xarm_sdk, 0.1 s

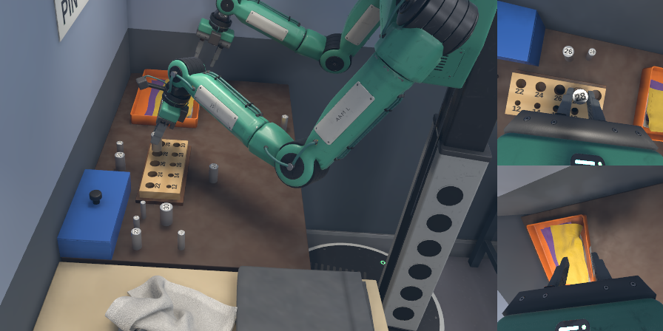R 634 -302 125, 31 6 -95, -93 -18 -31, 45. L 659 114 91, 37 6 -93, 19 -98 1, 27. Base. Camera 272 1252 899, 9 -80 -60, -98 -18 8
right.set_servo_cartesian([633.9, -302.4, 124.6, -161.7, 0.1, -79.3])
right.set_gripper_position(348)
left.set_servo_cartesian([659.2, 113.7, 90.6, 179.3, -21.8, 11.2])
left.set_gripper_position(210)
base.move(0.0, 0.0, 0.0)

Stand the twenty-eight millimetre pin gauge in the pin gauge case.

right.set_servo_cartesian([633.7, -302.4, 124.8, -161.7, 0.1, -79.3])
left.set_servo_cartesian([657.4, 115.6, 86.6, 179.3, -21.9, 11.2])
left.set_gripper_position(132)
base.move(-0.1, 0.1, 0.0)
